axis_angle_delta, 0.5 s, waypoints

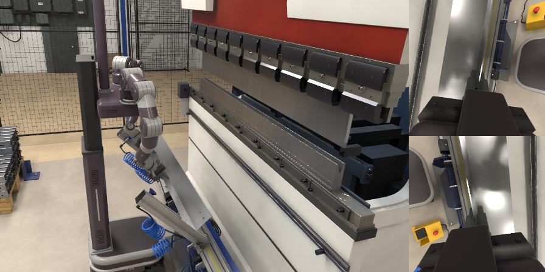R 218 -212 746, 63 27 -72, 75 1 66, 6. L 217 124 745, 59 -44 -67, -75 0 -66, 6. Camera -149 -1814 1649, 32 87 -37, 94 -33 4

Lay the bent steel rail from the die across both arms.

right position: -1.7 -0.3 -2.0; rotation: -0.19 -0.98 -0.10 3.4; gripper: 0.1
left position: -1.5 0.1 -1.7; rotation: 0.00 -1.00 0.05 3.3; gripper: 0.1
